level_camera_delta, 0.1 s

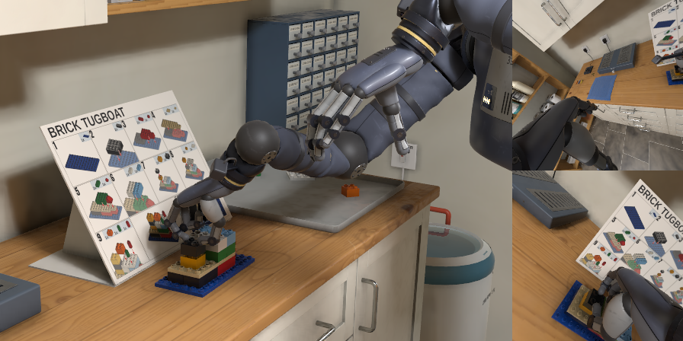R -95 522 1385, -2 100 -1, -91 -1 42, 8, tips 18 31 104, 18 64 105, 7 45 63, -10 43 56, -22 42 51. L 137 259 1057, 0 100 0, 98 0 20, 96, tips 15 12 123, 21 -106 124, 4 -106 125, -13 -107 122, -28 -104 102. Camera 589, 1 27 96, 100 -2 0

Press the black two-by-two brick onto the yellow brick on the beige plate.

R501520502501500498501t500499502i500501502m500500506r500499505l501499504 L501501500
